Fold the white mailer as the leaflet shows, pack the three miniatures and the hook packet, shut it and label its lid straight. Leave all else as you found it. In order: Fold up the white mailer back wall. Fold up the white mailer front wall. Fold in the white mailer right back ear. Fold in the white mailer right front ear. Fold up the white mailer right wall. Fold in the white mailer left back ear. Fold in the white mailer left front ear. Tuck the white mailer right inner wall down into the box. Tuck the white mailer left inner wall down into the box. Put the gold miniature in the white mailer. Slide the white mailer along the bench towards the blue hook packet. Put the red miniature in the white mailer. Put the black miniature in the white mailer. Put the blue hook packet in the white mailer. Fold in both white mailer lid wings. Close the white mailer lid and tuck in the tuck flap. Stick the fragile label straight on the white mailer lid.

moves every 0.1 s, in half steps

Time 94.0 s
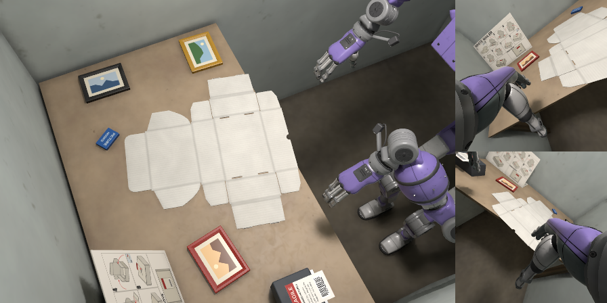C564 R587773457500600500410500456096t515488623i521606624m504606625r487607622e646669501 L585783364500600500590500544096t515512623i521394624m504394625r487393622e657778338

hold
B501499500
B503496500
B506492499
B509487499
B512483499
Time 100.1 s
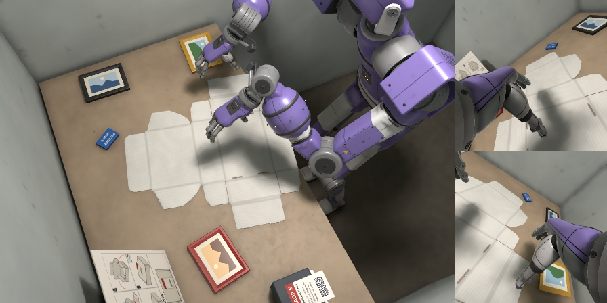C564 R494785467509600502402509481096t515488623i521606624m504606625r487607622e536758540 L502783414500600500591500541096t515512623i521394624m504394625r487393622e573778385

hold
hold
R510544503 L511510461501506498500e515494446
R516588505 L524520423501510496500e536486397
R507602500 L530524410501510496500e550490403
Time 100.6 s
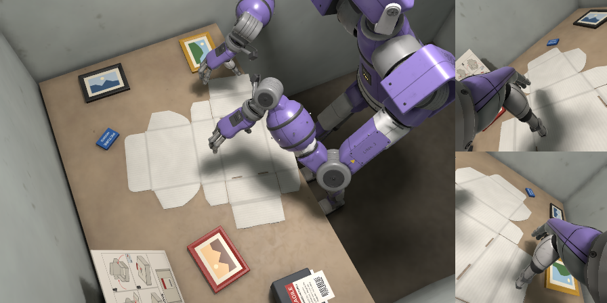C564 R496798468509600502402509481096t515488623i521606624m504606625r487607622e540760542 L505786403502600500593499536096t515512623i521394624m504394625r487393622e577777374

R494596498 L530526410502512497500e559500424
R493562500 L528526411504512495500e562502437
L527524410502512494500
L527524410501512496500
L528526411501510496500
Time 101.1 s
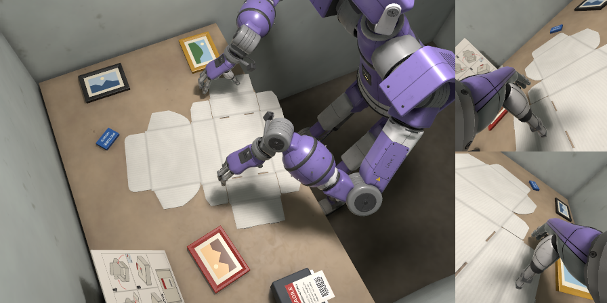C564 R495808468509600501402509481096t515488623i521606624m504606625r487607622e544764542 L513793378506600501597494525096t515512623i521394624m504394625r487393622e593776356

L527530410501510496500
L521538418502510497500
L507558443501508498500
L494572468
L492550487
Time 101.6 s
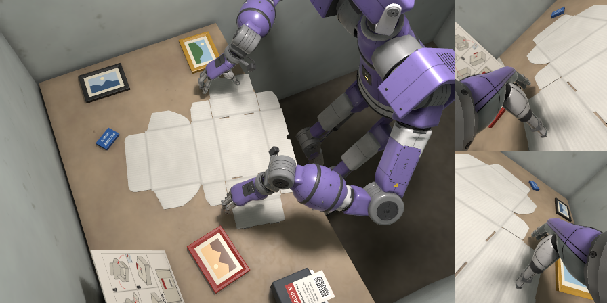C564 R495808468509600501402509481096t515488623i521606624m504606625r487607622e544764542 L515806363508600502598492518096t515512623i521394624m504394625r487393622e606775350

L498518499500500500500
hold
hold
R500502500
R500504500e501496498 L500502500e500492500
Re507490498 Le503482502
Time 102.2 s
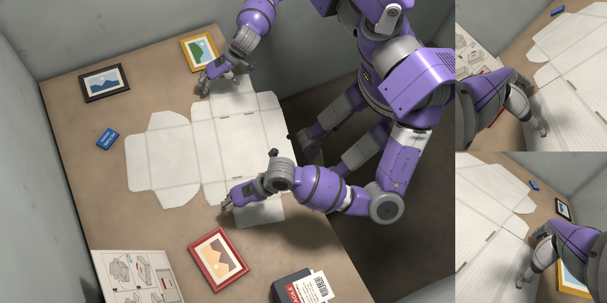C564 R495808468509600501402509481096t515488623i521606624m504606625r487607622e544763542 L515808363508600502598491518096t515512623i521394624m504394625r487393622e606775350

R500500500e510482497 Le505476506
R500500500e511480496 L500500500e506476509
R500500500e508484496 L500500500e504480508
R500500500e504492498 Le501488506
hold
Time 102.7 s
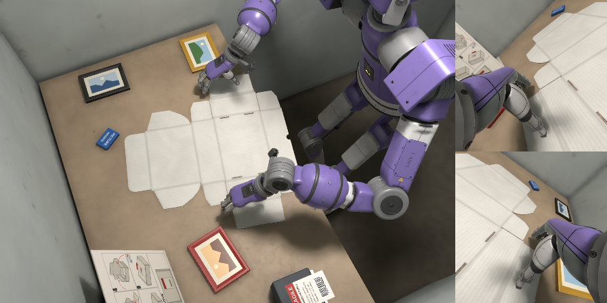C564 R495808468509600501402509481096t515488623i521606624m504606625r487607622e546759541 L515808362508600502598491518096t515512623i521394624m504394625r487393622e608770352

hold
hold
hold
R500514500 L500514500
R503528500 L502530501
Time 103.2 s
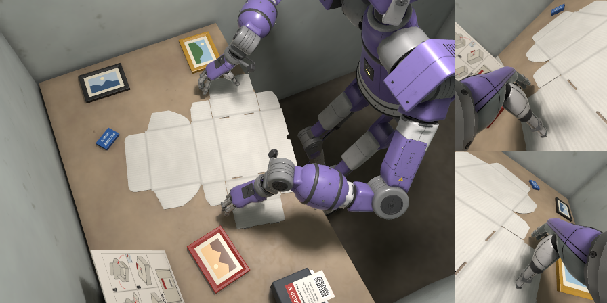C564 R495810468509600502402509481096t515488623i521606624m504606625r487607622e547760541 L515810363508600502598491518096t515512623i521394624m504394625r487393622e608770352

R503536500 L502536504
R503532500 L503530502
R512524497 L511524506
R521510496 L519512512
R523504499 L526504512
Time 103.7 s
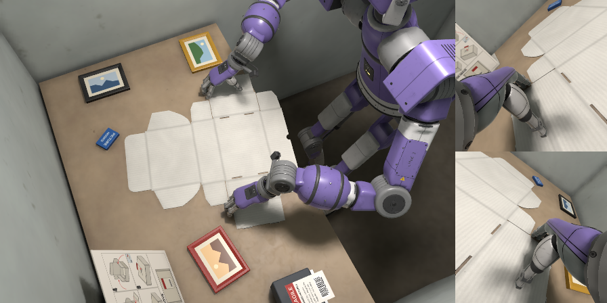C564 R498816467508600501402508481096t515488623i521606624m504608625r487607622e549762540 L517816364508600502598492518096t515512623i521394624m504393625r487393622e611772354

R518504503 L533504512498498499500
R515502504501498498500m500497501 L546504515500494497500
R516502505 L558502519501492498500m500503501
R522502507501496498500m500496501 L567502520501490498500
R528502509501494498500 L573502522501486498500
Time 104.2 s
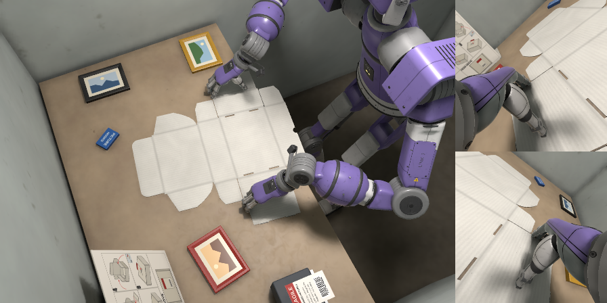C564 R503816468508600502403508479096t515488623i521606624m504608625r487607622e552762543 L532816369507600502596493525096t515512623i521394624m504392625r487393622e623773353

R528502509500492497500m500496501 L578502523500482497500m500503501
R524502508500488497500m500496501 L576502522501480496500
R518504506501484498500 L558504519502484497500m500503500
R510504503501482498500m500496501 L539504511501490498500
R507502500500480497500 L532504511500492497500m500503500
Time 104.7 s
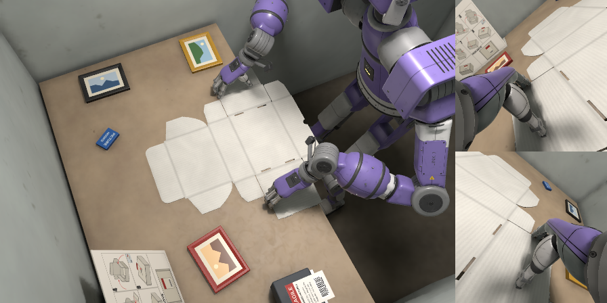C564 R507816470507600503406508466096t515488623i521606624m503607625r487607622e553757547 L548816374507600503592493538096t515512623i521394624m504393625r487393622e637774355

R507502500500480497500m501496501 L528502509500492497500m500503501
L518502506
R503502500 L504500501m500503501
R496494499m502497500 L496492495
R487484500500498497500 L493480490501502498500e488490483
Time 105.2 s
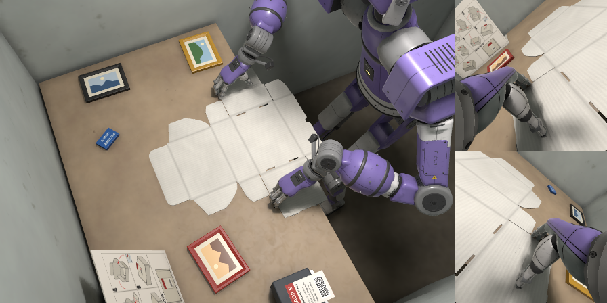C564 R508816470507600503409508460096t515488623i521606624m504604626r487607622e552755549 L550816374507600503591492541096t515512623i521394624m504395626r487393622e640773356

R478464506497490500500m501500500 L494462501496514502500m499500500e491482476
R474452511493478502500m499503500 L501454518491530506500m500498499
R474464515489466504500 L509472539486542509500
R474486515485458506500 L512494551484550511500m500498500
R472494517482454507500 L512502554483554510500
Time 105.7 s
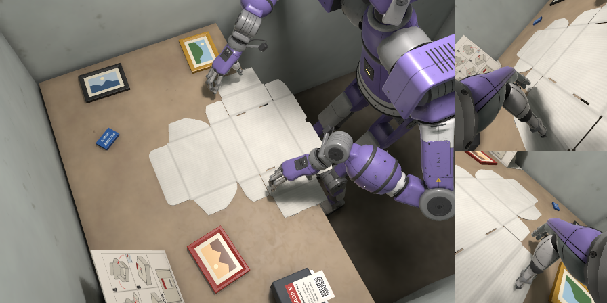C564 R501807473504600496424500435096t515488623i521606624m504606626r487607622e549740555 L551808382499600490600502506096t515512623i521394624m504394625r487393622e641769351

R472498517482454507500 L511504553483552510500
R474498515485460506500 L508504546487546510500
R475498514488466506500 L510504540488540509500
R476500515488468506500 L509504539490538507500
R478500513488468506500 L505502536490536507500
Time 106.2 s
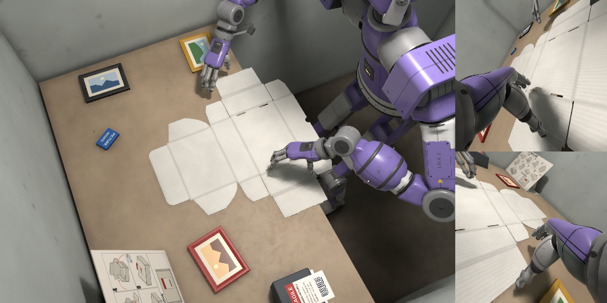C564 R494807477501599484452487413096t515488623i521606624m504606626r487607622e546731557 L553809394485597481593508465096t515512623i521394624m504393626r487393622e643766349

R477498511488468506500 L504502535490538507500
R477498511488464506500 L506504539487542508500
R475500514487458508500 L507506545486546509500
R471498516484454508500 L510504550484550511500
R468498516482452507500 L513504552484554511500
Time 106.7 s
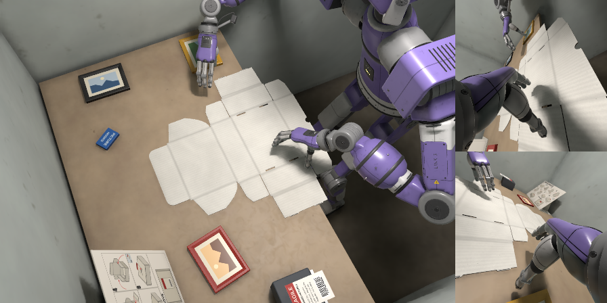C564 R487806479502596474484474405096t515488623i521606624m504606626r487607622e545741552 L554810404469592478573508432096t515512623i521394624m504393626r487393622e641765347

R468498516484452508500 L516506552484554511500
R469500515486452509500 L517506550484552511500
R476500509488462506500 L516504539487542508500
R489500504496480502500 L507502520495522504500
L502500504500506500500
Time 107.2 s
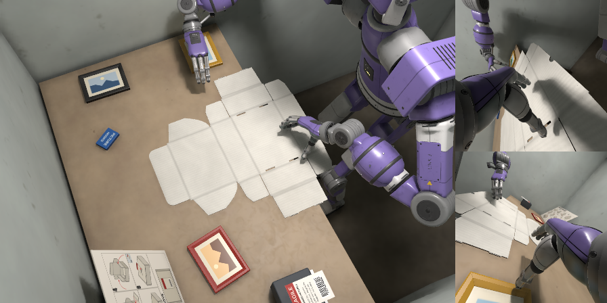C564 R481806482508593463520462410096t515488623i521606624m504606626r487607622e536751539 L558811416453586483539503408096t515512623i521394624m504393626r487393622e636764345

hold
L500500500
Rt504502501i500502499m500501500
Rt530521502i501506497m500508499r500502499
Rt555551491i503523487m500520495r499512496
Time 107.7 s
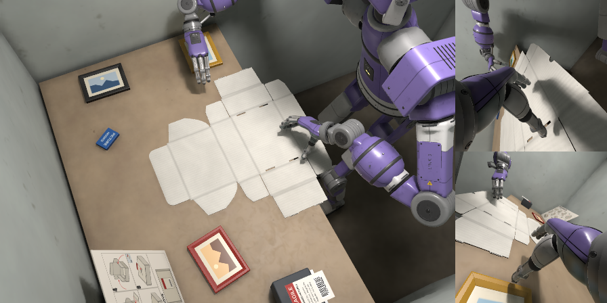C564 R481806482508593464520463409095t535499625i521607623m504612625r487608621e536751539 L558811416453587483539503408096t515512623i521394624m504393626r487393622e636764345

Rt553577471i505532480m500533487r497520491
Rt518587455i505530477m500531484r496531480
Rt485568460i503516486m500524483r496524483
Ri501507493
Rt485513493i500502497m501506494r499505494
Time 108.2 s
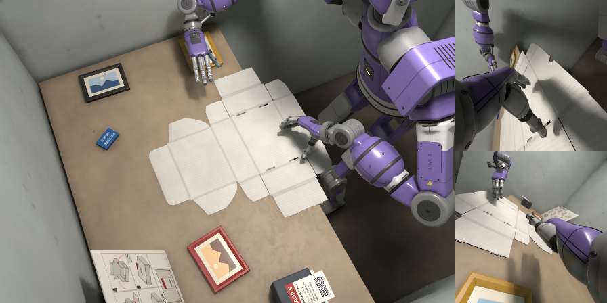C564 R481806482508593464520463409030t562600576i526638603m504651605r483643600e536751539 L558811416453587483539503408096t515512623i521394624m504393626r487393622e636764345

Rt493504499i500505494m501503497r500503496
R491520498t497501500r500502497 L500502500
R476562492 L500508500
R471590489499502502500t498501500 L499512502
R474592488500504500500t500500499 L499512502
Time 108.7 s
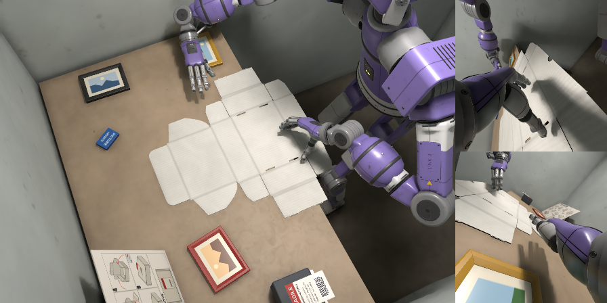C564 R477817481508593463519462409029t555604575i526641601m505654602r482645597e532756529 L558812416453587483539503408096t515512623i521394624m504393626r487393622e636764345

R482580494502506501500t502500499 L500510500
R493560500502510501500t501500500 L500512500
R500540503502510501500 L500512500
R502520504 L500512503
L502514501
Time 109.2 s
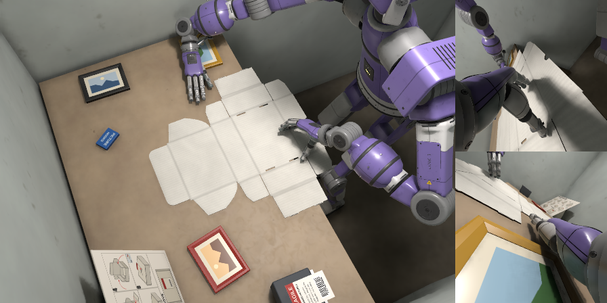C564 R475831481505593463513462408029t556604575i526641600m505654602r482645597e528760517 L558816416453587483539503408096t515512623i521394624m504393626r487393622e636765346

L500516500
L500516500
L500516500
L501516498
L500512497
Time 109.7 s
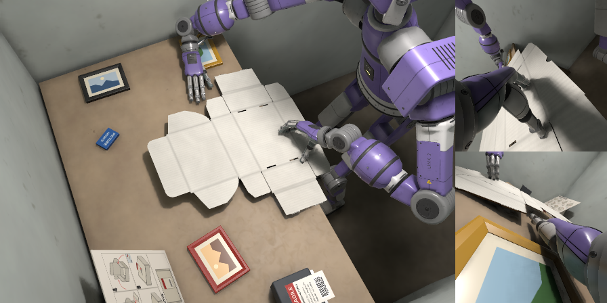C564 R475831481505593463513463408029t556604575i526641600m505654602r482645597e528760517 L558819416453587483539503408096t513513622i521394624m504393626r487393622e637766347

R502500484 Lt503498501
R509500454498498499500 Li501500500
R516502435496496499500 Lt503498501
R519502427496496499500
R518500426496498499500 Lt504498501
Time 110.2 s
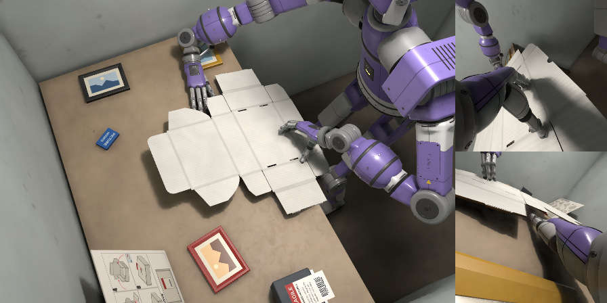C564 R478831466507592461515460409029t556604575i526641600m505654602r482645597e531764517 L558819416453587482539503408096t514513623i521394624m504393626r487393622e637766347

R518500426496498499500e506512489
R516500428496496499500e502508484 Lt504497501
R518500426496496499500
R516500428496496499500 Lt504497501
R518502426 Lt504497501
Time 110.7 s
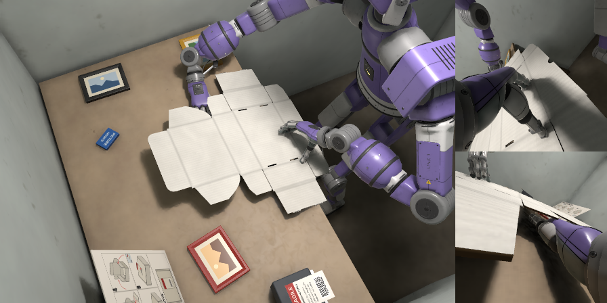C564 R483832446509590458518457411029t556604575i526641600m505654602r482645597e532767511 L558819416453587482539502408096t514513623i521394624m504393626r487393622e637766347

R514500441497498500500 L500500497
R507500473 L498494499t505496502
R502500494 L498486499
L498482499
L492476491499500504500t498501500
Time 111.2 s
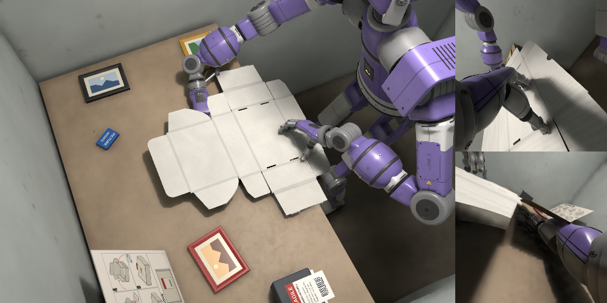C564 R485832440509590457518456412029t556604575i526641600m505654602r482645597e532769508 L557816416453587483539503408096t519509624i522394624m504393626r487393622e636765346

L475466477495500514500t497502499
L464468461491500523500t497502499
L466482452485500534500
L474500448483502540500
L478508449482502541500
